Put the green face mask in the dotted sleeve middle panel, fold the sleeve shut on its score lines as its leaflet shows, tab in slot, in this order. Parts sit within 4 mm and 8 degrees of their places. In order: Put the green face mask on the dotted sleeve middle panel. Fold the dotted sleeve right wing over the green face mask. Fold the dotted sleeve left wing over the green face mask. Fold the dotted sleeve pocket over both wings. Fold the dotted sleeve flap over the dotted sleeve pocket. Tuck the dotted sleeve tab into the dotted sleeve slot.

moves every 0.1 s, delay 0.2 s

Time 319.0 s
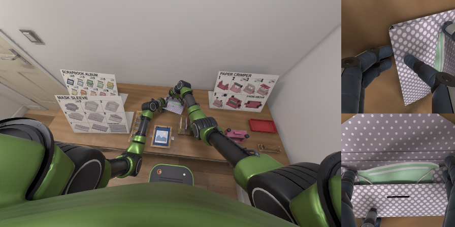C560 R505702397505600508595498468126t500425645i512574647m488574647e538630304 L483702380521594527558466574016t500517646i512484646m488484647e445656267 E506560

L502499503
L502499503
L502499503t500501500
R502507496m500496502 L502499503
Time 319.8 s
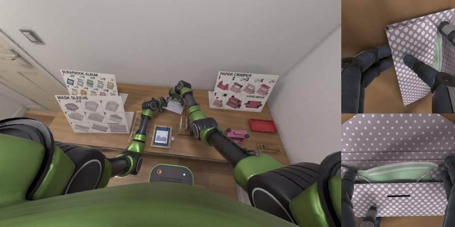C560 R505702397505600508595498468126t500425646i512574647m488572648e538631304 L484702381521594527559466573016t500517645i512482647m488484647e446655269 E506560

Rm500500501 Li500505499
Rm500501500
Rt500503501 Li500505499
Rm500503499 Li500505499
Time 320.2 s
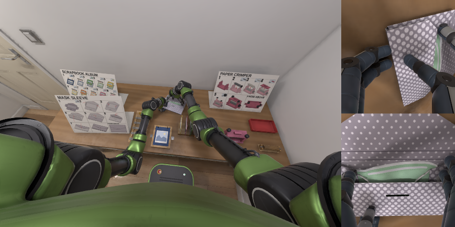C560 R506702397505600508595498468126t500425646i512574647m488570648e538631303 L484702382522594527559466573016t500517645i512482647m488484647e446655269 E506560

Rm500503498 Lt500501500
Rm500504498 Li500505499
Rm500505498 Li500505499
Rm500505498 Li500506498
Rm500505498
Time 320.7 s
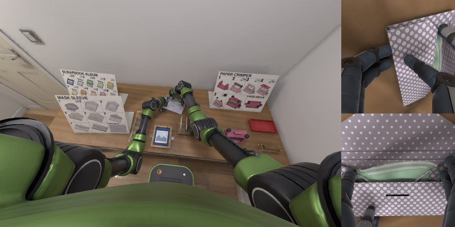C560 R506702397505600508595498468126t500425646i512574647m488571648e538631303 L484702382522594527559466573017t500517645i512483647m488484647e446655269 E506560

Rm500504498 Lt500499500
hold
Rt500503501m500503499
hold
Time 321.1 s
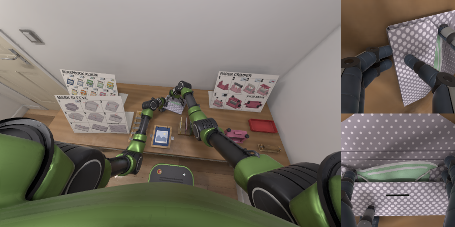C560 R506702397505600508595498467126t500425645i512574647m488574646e538631303 L484702382521594526559466573017t500518645i512484647m488484647e446655269 E506560

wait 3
Rm500501500
Rt500503502
hold
Rm500501500
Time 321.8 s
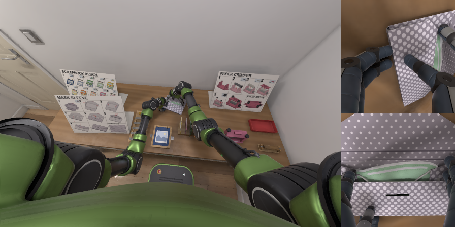C560 R506703397505600508594498467126t500425645i512574647m488575646e538632303 L484702382522594526559466573016t500517645i512484647m488484647e446655269 E506560

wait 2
Rm500501500 Li500506499
Rm500501500
Rt500503501m500500501
Rm500499500
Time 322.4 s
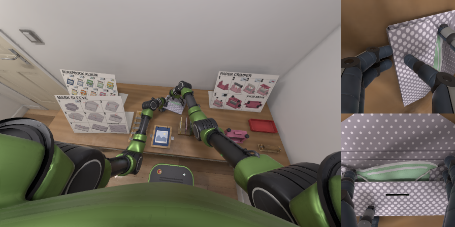C560 R506702397505600508594498467126t500425646i512574647m488575647e538632303 L484702382522594527559466573016t500517645i512484647m488484647e446655269 E506560

hold
Li500505498
R502506496
Rt500504501
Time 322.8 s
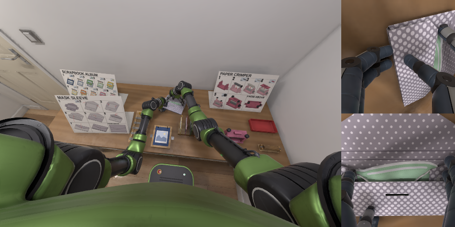C560 R506703397505600508594498467126t500425646i512574647m488574647e538632303 L484702382521594526559466573016t500517645i512484647m488484647e446655269 E506560

hold
hold
hold
hold
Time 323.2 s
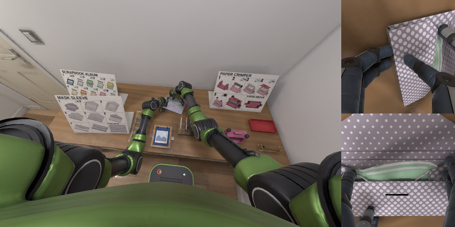C560 R506703396505600508595498467126t500425645i512574647m488574647e538632303 L484702382521594526559466573016t500517645i512484647m488484647e446655269 E506560

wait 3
Rt500504502 Lt500501500
hold
Li500504498
hold
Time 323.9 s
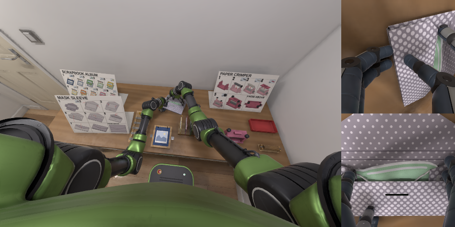C560 R506703396505600508595498467126t500425645i512574647m488574647e538632303 L484702382522594526559466573016t500517645i512484647m488484647e446655269 E506560

Lt500499500
Li500504499
hold
hold
Li500504499
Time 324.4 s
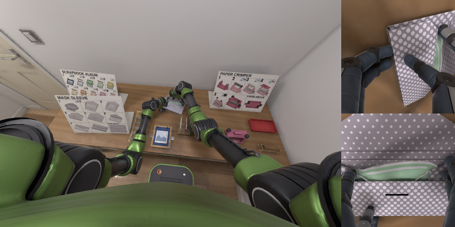C560 R506703396504600508595499467126t500425645i512574647m488574647e538632303 L484702382522594526559466573016t500517645i512484646m488484647e446655269 E506560

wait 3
R501504498 L501500500499501501500
R500503499 L501500500498502502500
R499501499 L501501500
R499499499500500499500t500504502 L501502500
R500497499
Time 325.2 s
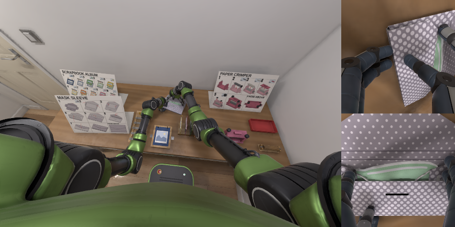C560 R506703397504600508595499467126t500425645i512574647m488574646e538632303 L484702382521595525560467573016t500517645i512484646m488484647e446655269 E506560

R500495499
R500493500
R500491501t500501500 Li500504500
R501490503t500499499
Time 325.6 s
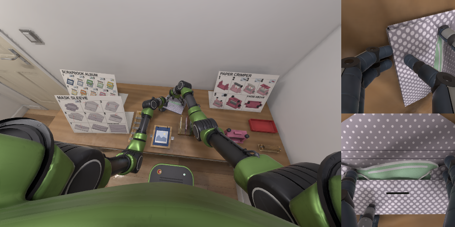C560 R506702396505600508594498467126t500428647i512574647m488575646e538632303 L484702382521595525560468573016t500517645i512484646m488484647e446655270 E506560

R502491504t500497498
R502493503 Li500504499
hold
Rt500499500
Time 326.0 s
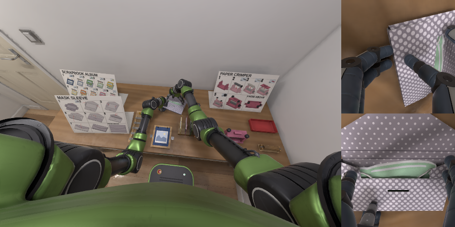C560 R506699397505600508594498467126t500427646i512574647m488574646e538631303 L484702382521595525560468573016t500518645i512485647m488484647e446655270 E506560

Rt500499500 Li500503499
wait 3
R500500499 Li500502498
R500500500 Lt500498500
hold
R500500500
hold
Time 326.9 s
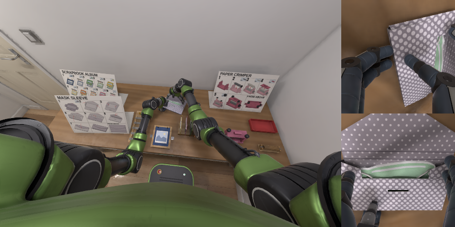C560 R506699398505600508595498467126t500425645i512574647m488574646e538631304 L484702382521595525560468573016t500518645i512484646m488484647e446655270 E506560

hold
hold
R499500500500503500500t500509500i500491500m500491500 L501503499499500501500t500498500i500502500
R499500502500505500500t500512500i500488500m500488500
R498500503500507500500t500512500i500489500m500488500
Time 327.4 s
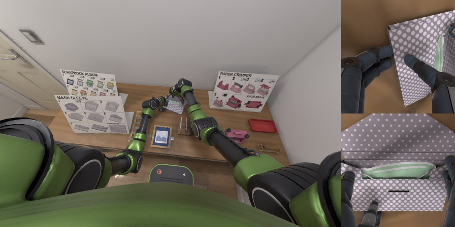C560 R506699398505600508594498467126t500425645i512574647m488574647e538630304 L484702382521595525560468573016t500517646i512484646m488484647e446655270 E506560

R498500504500508500500t500502500i500499500m500499500 L500503498
R497501504500509500500t500511501i500492501m500492501
R497501504500509500500t500502500i500499500m500498500
R497501503500509500500t500511501i500491501m500491501
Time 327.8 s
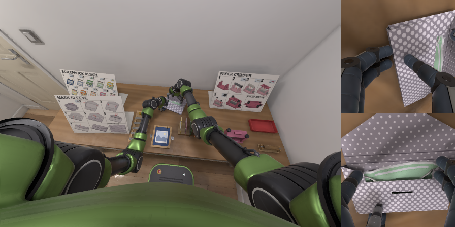C560 R505699399506600507592498460110t500436646i512563647m488563647e537630304 L484702382520595525560468573016t500517646i512484647m488484647e446655270 E506560

R498501503499509500500t500497499i500501499m500501499
R498501503499509499500t500497499
R498501504500509499500
R498503502
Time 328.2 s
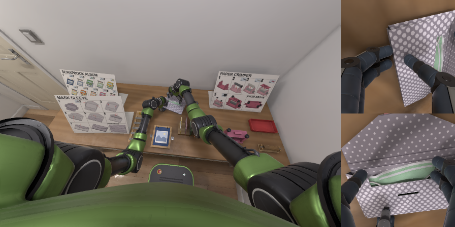C560 R504700401507600506587497451098t500443646i512558647m488557647e536629305 L484702382520595525560468573016t500517646i512484646m488484647e446655270 E506560

R499504501
R500503500500501500500
hold
R501500499
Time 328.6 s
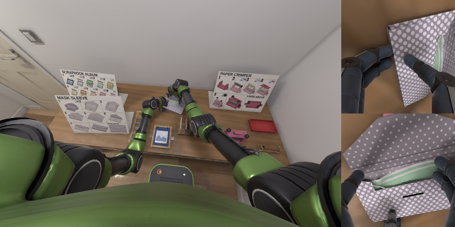C560 R504701401508600506584496445104t500439645i512560647m488560647e535627306 L484702382520595525560468573016t500517646i512484646m488484647e446655270 E506560

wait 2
R501502499 Lt500498499
R500504499500501500500
R500505499
R500504499 Li500502500
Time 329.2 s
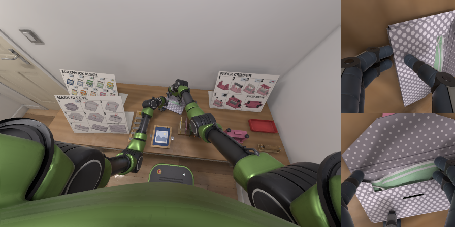C560 R504701401508600505584496445104t500439645i512560647m488560647e535627307 L484702382520595525560468573016t500517646i512484646m488484647e446655270 E506560

R501503499499500499500
R501502499
hold
Lt500498500
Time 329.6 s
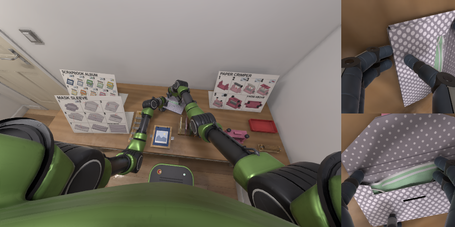C560 R504703402508600505583496445104t500439645i512560647m488560647e535626307 L484702382520595525560468573016t500517645i512484647m488484647e446655270 E506560

hold
hold
R502503497t500492500i500507500m500507500
R504503496t500491500 Li500502499
R505503495t500490500
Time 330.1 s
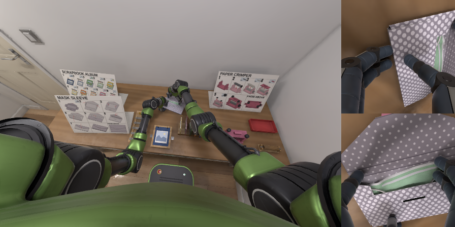C560 R504703402508600505583496445104t500439645i512560647m488560647e535626308 L484702382520595525560468573016t500517645i512484647m488484647e446655270 E506560

R504503496t500494500
Rm500504499
R502502497m500506499
Ri500499500m500503499
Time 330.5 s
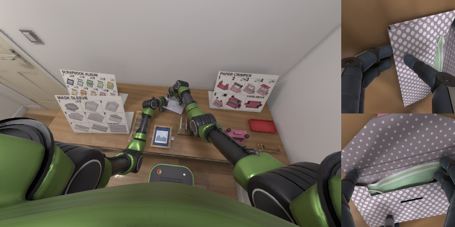C560 R505703401508600505583496445118t500430646i512567647m488562647e535627307 L484702382520595525560468573016t500517645i512484647m488484647e446655270 E506560

Rt500504501i500496501m500499500
Rt500508502i500494501m500496500
hold
Ri500496501
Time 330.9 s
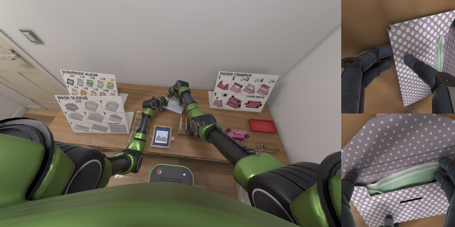C560 R505703401508600505583496445117t500429646i512565647m488562647e536627307 L484702382520595525560468573016t500517645i512484647m488484647e446655270 E506560

Rt500501499i500505499m500507499
Rt500501499i500505499m500509499
Rm500510498
R502502497m500510498
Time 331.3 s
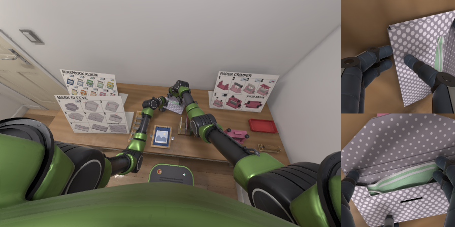C560 R505703401508600505583496445114t500431645i512564647m488562647e536627307 L484702382520595525561468573016t500517645i512484647m488484647e446655270 E506560

R503502497m500510498
R504502496t500502501m500510498 L500504499t500499500i500503499
Rm500509497
R504501496t500503501
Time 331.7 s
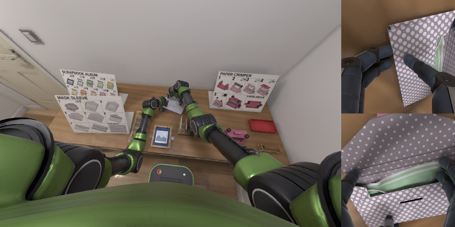C560 R505703401508600505583496445118t500430645i512566647m488566647e536627307 L484702382520595525561468573016t500517645i512484647m488484647e446655270 E506560

hold
Rt500505502
hold
hold
